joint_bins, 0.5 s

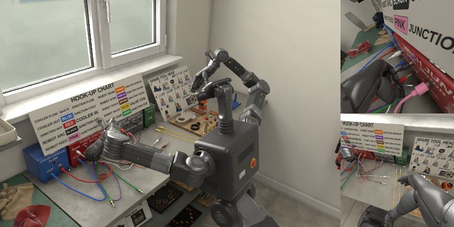R joints 143 72 -88 101 -58 95 -121, 396 -282 331, -27 55 -79, 94 -3 -34, 96, tips 15 -12 123, 21 106 124, 4 106 125, -13 107 122, -28 104 102. L joints 114 29 -117 75 -110 88 -43, 656 288 31, 24 -2 -97, -8 -100 0, 0, tips 18 -35 109, 19 -52 109, 7 -45 62, -10 -43 55, -22 -42 50. Torso joints 170. Base. Camera -433 986 974, 56 -68 -47, -77 -64 2

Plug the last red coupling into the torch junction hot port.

128 128 128 128 128 128 128 255 128 128 128 128 128 128 128 128 128 128 128 128 128 128 128 126 125 128 121 128 126 125 1 130 119 118 130 136 119 128 128 128 128 128 129 128 128 128 128 128 128 128
